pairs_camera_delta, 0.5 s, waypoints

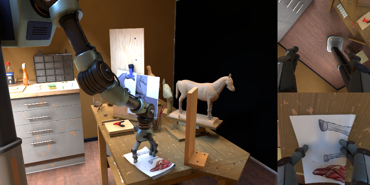R 26 305 1026, 0 97 24, 81 -14 57, 83, tips 0 -50 146, 12 48 147, -12 52 146. L -686 -342 1247, 1 97 25, 90 10 -42, 126, tips 0 75 145, 12 -74 147, -12 -74 147. Camera 1353, -1 -97 -25

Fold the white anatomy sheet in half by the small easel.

R: position x=-4 y=+2 z=-3 rotation rx=-0.3 ry=-0.1 rz=+0.5 grip=+15 thumb thumb_x=+0 thumb_y=-7 thumb_z=+0 index index_x=+0 index_y=+12 index_z=-1 middle middle_x=+0 middle_y=+5 middle_z=+1 | L: position x=-1 y=+0 z=-1 rotation rx=+0.1 ry=+0.0 rz=+0.0
